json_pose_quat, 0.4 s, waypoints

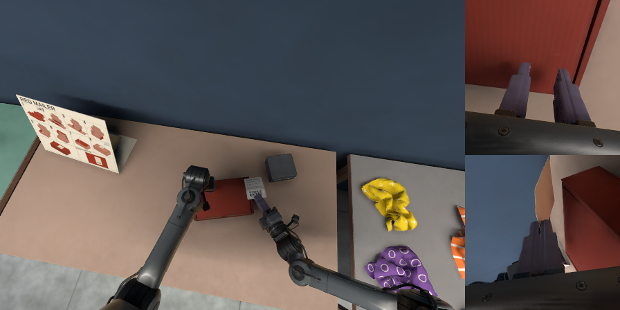R 357 -103 155, 85 44 -29, -30 -5 -95, 0. L 398 115 121, 1 0 -100, -8 100 0, 30. Base. Head 0 69. Camera 216 0 995, 36 0 -93, 0 -100 0
{"right": {"position": [0.357, -0.103, 0.155], "rotation": [0.524, -0.665, 0.450, -0.286], "gripper": 0.000}, "left": {"position": [0.398, 0.115, 0.121], "rotation": [0.003, -0.039, 0.999, 0.001], "gripper": 0.030}, "base": [0.000, 0.000, 0.000], "head": [0.001, 1.200]}

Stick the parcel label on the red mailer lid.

{"right": {"position": [0.339, -0.007, 0.145], "rotation": [0.529, -0.672, 0.440, -0.275]}, "left": {"position": [0.402, 0.103, 0.122]}}
